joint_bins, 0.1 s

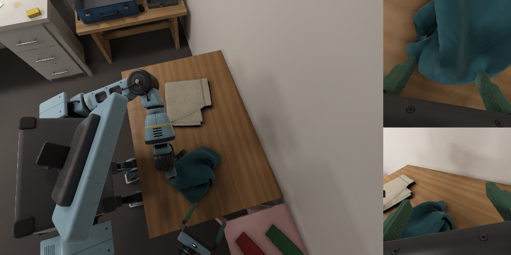R joints 66 94 -33 132 103 -12 -10, 502 -279 1043, 73 64 -22, 66 -75 0, 110. L joints 140 4 -110 106 104 -68 102, 394 -45 853, 0 0 -100, 10 -100 1, 90. Torso joints 341. Base. Camera 460 -191 1763, 10 33 -94, 96 -28 0

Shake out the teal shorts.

128 128 128 128 128 128 128 255 128 128 128 128 128 128 128 209 128 128 128 128
